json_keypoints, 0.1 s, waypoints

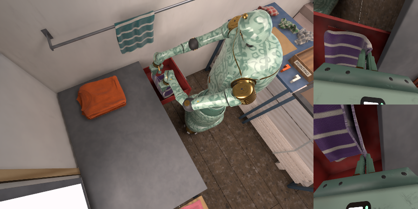R 590 -100 796, 18 12 -98, 81 54 22, 5. L 488 46 790, 15 11 -98, 82 55 18, 5. Base. Camera 483 661 1996, 4 -37 -93, -99 -12 1
{"right": {"points": [568.3, -114.2, 912.8, 579.7, -106.4, 793.0, 600.2, -92.7, 798.5]}, "left": {"points": [471.0, 33.1, 907.5, 498.9, 52.9, 791.8, 478.1, 39.0, 787.2]}, "base": [0.0, 0.0, 0.000]}

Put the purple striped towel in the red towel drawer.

{"right": {"points": [547.7, -130.3, 893.1, 559.5, -122.5, 773.4, 578.6, -109.5, 778.4]}, "left": {"points": [452.8, 18.7, 889.0, 477.8, 36.4, 772.4, 459.3, 23.9, 768.7]}}
